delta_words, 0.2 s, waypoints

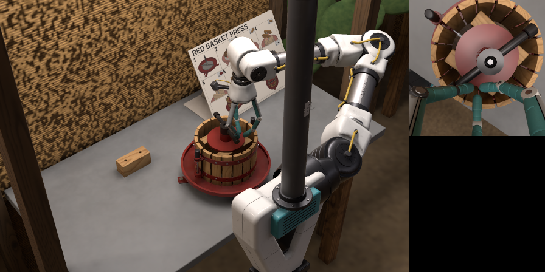R 95 1213 1380, 0 100 0, 68 0 74, 11, tips 0 -12 199, 10 6 200, -10 6 200. Base. Camera 1422, -1 66 75, 100 1 0

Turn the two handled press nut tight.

R left 42 near 19 tipaway 0 open 1t500499500i500500500m500500500 B500500500
